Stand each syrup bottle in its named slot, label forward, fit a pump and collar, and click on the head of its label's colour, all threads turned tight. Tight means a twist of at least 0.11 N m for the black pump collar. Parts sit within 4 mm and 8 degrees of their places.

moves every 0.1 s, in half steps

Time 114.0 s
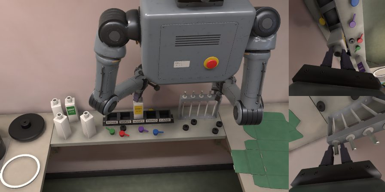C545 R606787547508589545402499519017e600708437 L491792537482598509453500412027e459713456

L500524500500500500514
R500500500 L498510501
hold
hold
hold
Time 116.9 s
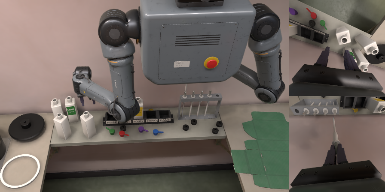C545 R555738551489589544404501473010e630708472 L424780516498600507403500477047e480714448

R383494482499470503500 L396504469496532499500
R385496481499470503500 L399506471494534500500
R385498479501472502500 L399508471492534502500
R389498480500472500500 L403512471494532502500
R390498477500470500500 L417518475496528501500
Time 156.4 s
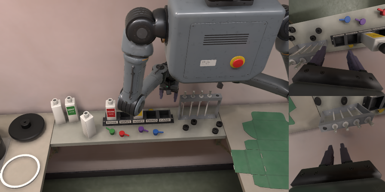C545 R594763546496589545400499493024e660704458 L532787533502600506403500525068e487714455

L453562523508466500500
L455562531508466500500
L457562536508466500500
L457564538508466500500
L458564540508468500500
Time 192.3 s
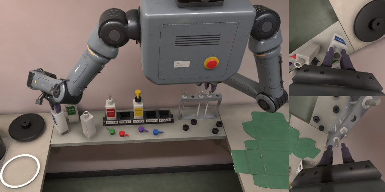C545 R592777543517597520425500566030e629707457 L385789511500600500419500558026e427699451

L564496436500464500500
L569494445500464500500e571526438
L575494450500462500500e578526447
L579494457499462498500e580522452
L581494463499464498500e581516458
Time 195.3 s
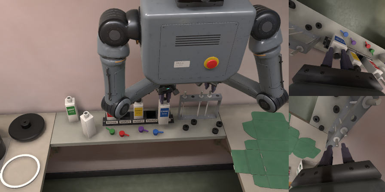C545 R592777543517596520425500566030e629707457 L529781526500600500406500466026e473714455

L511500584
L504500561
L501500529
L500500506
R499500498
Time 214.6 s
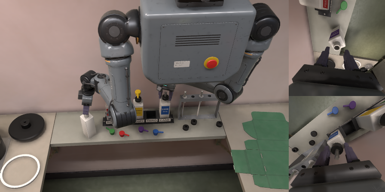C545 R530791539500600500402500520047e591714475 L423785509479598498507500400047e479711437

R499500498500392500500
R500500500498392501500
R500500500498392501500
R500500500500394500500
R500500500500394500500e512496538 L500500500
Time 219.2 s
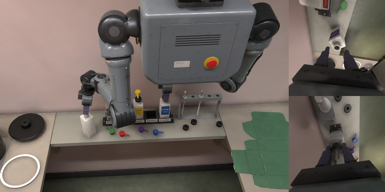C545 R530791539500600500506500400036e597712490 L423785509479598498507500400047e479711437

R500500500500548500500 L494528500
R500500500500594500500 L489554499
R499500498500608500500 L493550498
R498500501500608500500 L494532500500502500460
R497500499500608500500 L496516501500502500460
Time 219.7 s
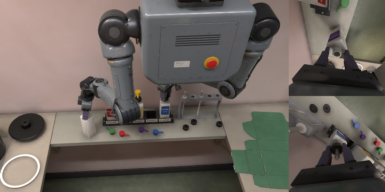C545 R530791539500600500428500430036e595713482 L421795509479598498507500400047e483712443

R497500499501608502500 L498504501500500500460
R499500498501610502500 L499500498
R498500501501610502500 L499500498500500500462
R498500501500608500500
R498500501500608500500
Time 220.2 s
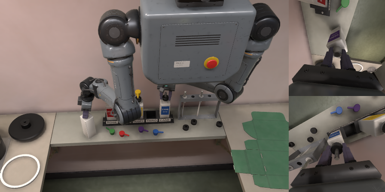C545 R531791539501600500404501527036e591714475 L421795509479598499507500400026e483712443

R497500499501608502500 L500500500500500500500
R497500499501608502500
R498500501500608500500e474498491
R498500501500594500512
R498500501500516500500
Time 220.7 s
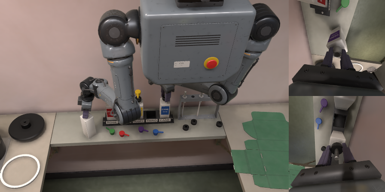C545 R530791539500600500461500592036e584713472 L421795509479598498507500400026e483713443

R498500501500434500500
R501500502500396500500
R500498500501390502500
R500500500501392502500
R502500499500392500500
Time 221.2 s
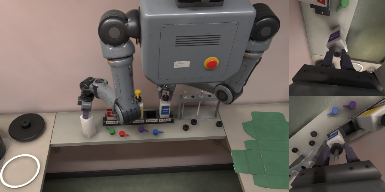C545 R530791539500600500402500520048e590714474 L422795509479598498507500400026e484713443

R500500500500392500500
R500500500498392501500
R500500500498392501500
R501500502500392500500
R500500500500392500500e514494538
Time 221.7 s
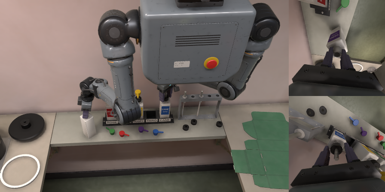C545 R530791539500600500433500426048e595714480 L421795509479598498507500400026e483713443

R500500500500392500460
R500500500500392500460
R499500498498408501460
R498500501498484501460
R498500501500566500490
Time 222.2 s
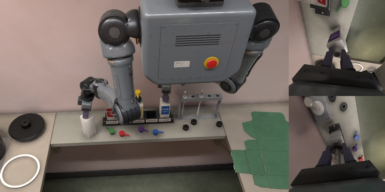C545 R530791539500600500483500402036e597712489 L421795509479598498507500400026e483713443

R499500498500604500490
R499500498500610500490
R500500500500610500500
R497500499500612500500
R497500499500612500500
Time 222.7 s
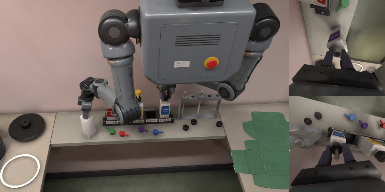C545 R530791539501600500406501465036e594714479 L422795509479598498507500400026e484712443

R499500498501610502500
R500500500501608502500
R497500499501608502500
R497500499500610500500
R497500499500612500500
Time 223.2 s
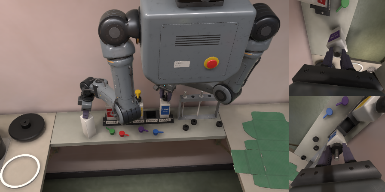C545 R530791539500600500421500562036e589714474 L422795509479598499507500400026e483712443

R498500501500614500500
R498500501500600500511
R498500501500522500500
R500500500502438499500
R500500500502400499500
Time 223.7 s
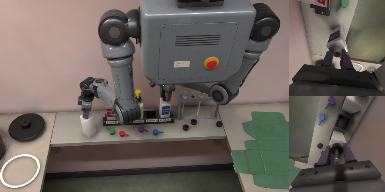C545 R530791539500600500433500574046e585713472 L422795509479598498507500400026e483712443

R500500500500392500500
R501500502500390500500
R501500502500392500500
R500500500498392501500
R499500498498392501500
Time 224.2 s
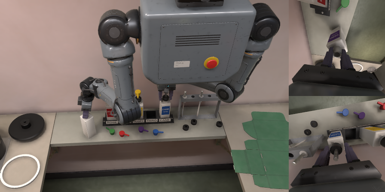C545 R530791539500600500402500478048e592714476 L421795509479598498507500400026e483712443

R500500500500392500500e519498528
R500500500500394500500
R503500501498394501500
R499500498498392501460
R500500500500392500460
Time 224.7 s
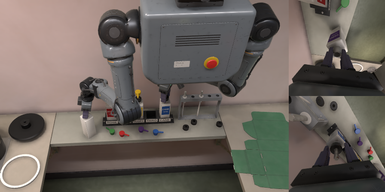C545 R530791539500600500468500405048e596713485 L421795509479598498507500400026e484712443

R500500500500406500460
R500500500498484501500
R500500500498568501500
R497500499500604500463
R497500499500610500500
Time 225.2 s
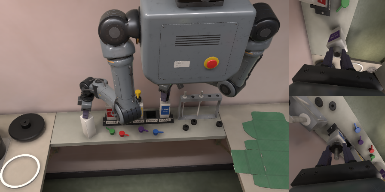C545 R530791539500600500446500416036e595713484 L422795509479598499507500400026e484712443

R499502498500612500500
R501502496500614500500
R501502496500616500500
R499502496500614500500
R499502496498616501500
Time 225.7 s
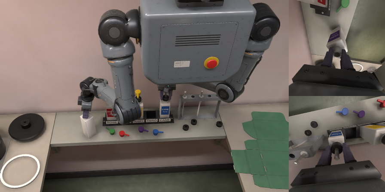C545 R531791539500600500400500503036e592714477 L422795509479598499507500400026e484712443

R497502497501616502500
R497502499502616499500
R497500497500616500500
R497500499500614500500e474498489
R498500501500608500500
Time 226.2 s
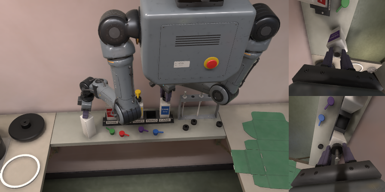C545 R530791539500600500452500588036e585713472 L421795509480598499507500400026e484713443

R501500502500570500500
hold
hold
hold
R500500500500506500513 L498480501
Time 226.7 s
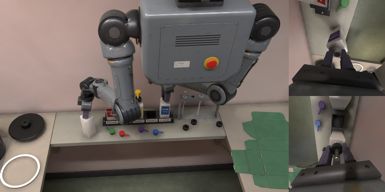C545 R530791539500600499468500595036e583713472 L422795509480598499507500400026e484713443

L500460500500502500500
L510446497500516500500
L521440494500530500500
L536446487500536500500
L550458485500536500500
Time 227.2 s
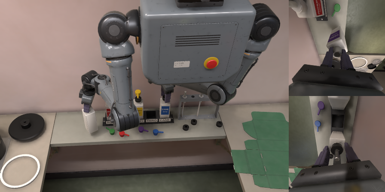C545 R530791539499600499471500596049e582713472 L427780507480598503484500401026e482710432

L559470482500536500500
R500494500 L562476483500536500500
R500466500 L564482484500536500500
R503434501502498499481 L566486484500536500500
R516416504505488494500 L569490485500536500500
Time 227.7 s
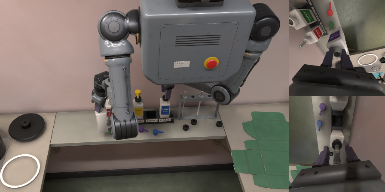C545 R531781539500600501469499595049e586714473 L445775502481598510452500412026e483703416

R532412503506476492500 L569494487499536498500
R557428503508470491500 L568496490499538498500e485476465
R581448504508468491500 L570496491500538500500e470478470
R595472504508468493500 L572498490500536500500e453484477
R600488507510468493500 L572500495500536500500e446490487
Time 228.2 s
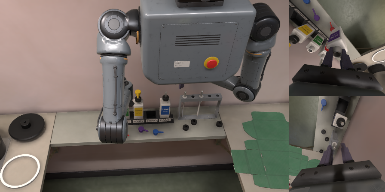C545 R550767540506599510443495582030e610713477 L465774500486598516424500435026e474696406

R602504504510468493500 L570502497500536500500e446496500
R600514507511468495500 L571504501500536500500e449502510
R596524506511470496500 L572506503499536498500e454510520
R590532506511470496500 L571504505499536498500e461514529
R571538505510474497500 L568506510500536500500
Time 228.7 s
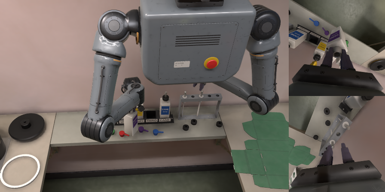C545 R576772541505597522422490561030e621710456 L484775500493598519406500465026e460698410

R549538504509474495500e492492448 L568506517500536500500
R524524503504446486500e523490487 L566506526500536500500
R509508503498420480500e540490513 L566508532500536500500
R501500502498442486500e525494513 L560510538500536500500
R499500498498480494500 L553508544499536498500
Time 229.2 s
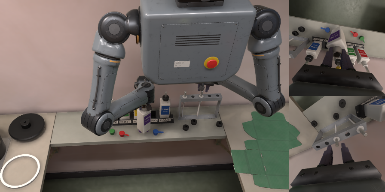C545 R581777542505597525402500519030e625708452 L502778509499598521400499499026e457705424

L547506550499536498500
L540506557500536500500
L532506563500536500500
L524506564500536500500
L516506566502536499500
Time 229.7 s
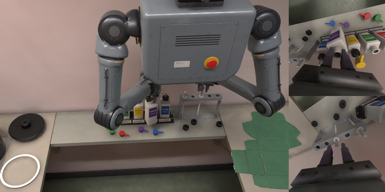C545 R581777542505597525402500519030e625708452 L511780525506598519406500533026e467710434

L510504568502536499500
L505502565500536500500
L503500558500532500500
L500500535500518500500
hold
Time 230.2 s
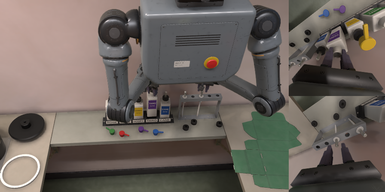C545 R581777542505597525402500519030e625708452 L512781539511598517417500556026e477713444

hold
hold
R501528510 L500518500
R503556518 L500538500499500498500
R503552516 L498548501
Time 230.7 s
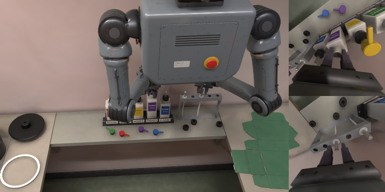C545 R582784544505597525402500519030e622709453 L512786539512598517417501556026e478713445

R502534508500498500470 L500550500
R501516504 L500540500
L500524500500500500514
L500510500
R500500500
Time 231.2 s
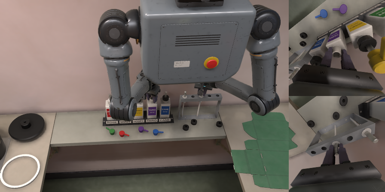C545 R582787545505597525402500519011e621710455 L512794539512598517417501556038e480713447

hold
hold
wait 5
R500494500 L500494500
R500458500 L496466495
R500418500 L490438482500498500500
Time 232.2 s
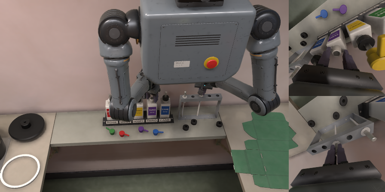C545 R582783545505597525402500519010e622710454 L512791538512598517417501556040e479713445

R500400500 L485440450500488500500
R499400498 L477456419500478500500
R499400498 L460470405500474500500
R500400500 L443480409500474500500
R500400500 L430488417500474500500
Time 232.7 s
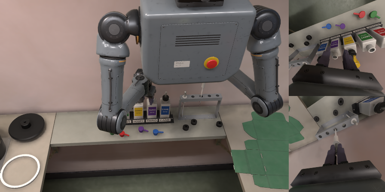C545 R582756545505597525402500518010e623709452 L503779519509598519408501540040e470707424

R493404498500498500500 L422496424498474501500e512454410
R460428487500488500500 L418504431498474501500e536452420
R427456474500476500500 L413508437500474500500e552452430
R408478466500470500500 L410514438501474502500e559458446
R399490464500468500500 L408522440501474502500e556468466
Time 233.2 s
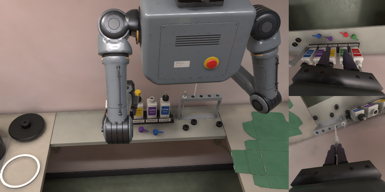C545 R568739540501597526400500503010e624710458 L480780499504598520401501516040e481694404

R396494467500468500500 L410532446500474500500
R394498470501468502500 L416542451500476500500
R393500472499470503500 L437550465500478500500
R394502476498470501500 L460552479500482500500
R392502483500468500500 L481532493
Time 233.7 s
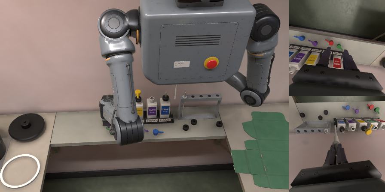C545 R540738532494597525403500474010e615713471 L461792488500598521400501494040e487693403

R392506489501468502500
R394508501499470503500
R400508516498470501500 L500500500498498501500
R427508535500474500500
R457508545501480502500 L501500502500500500500
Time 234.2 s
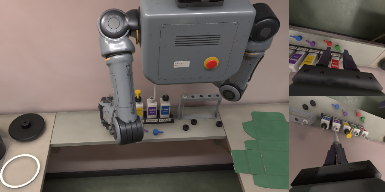C545 R513740534487597522414500448010e595714479 L460793488499598520400500492040e487694404

R483506533501488502500
hold
hold
hold
R503522501
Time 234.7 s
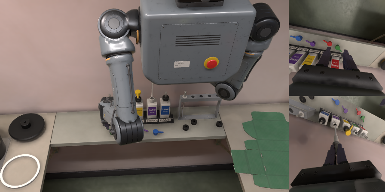C545 R511741538485597522417500444010e592713480 L460793488499598520400500493040e487694404

R504546501
R504570499
R500584500
R501592502
R500594500
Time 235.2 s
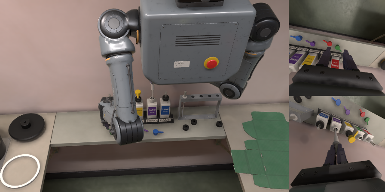C545 R511760538485597521417500444010e597713482 L460793488499598520400500493040e487694404

R502594499
R502590499
R500576500
R500560500
R500540500
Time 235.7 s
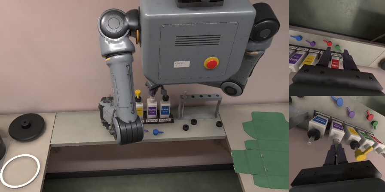C545 R511783538485597521417500444010e598713485 L460793488499598520400500493040e487694404

R500524500500500500514
R500510500
hold
hold
hold
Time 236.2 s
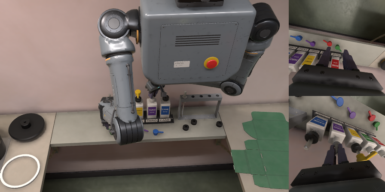C545 R511786538485597521417500444020e598713486 L460793488499598520400500493040e487694404

hold
R499494498
R504466492
R509438487
R508430491500508500500
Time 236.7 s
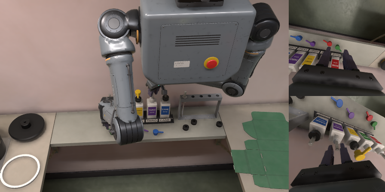C545 R512779537485596522417500444024e600713484 L460793488499598520400501493040e487694404

R505440496500514500500
R500452500500514500500
R500466500500512500500
R498482501
hold
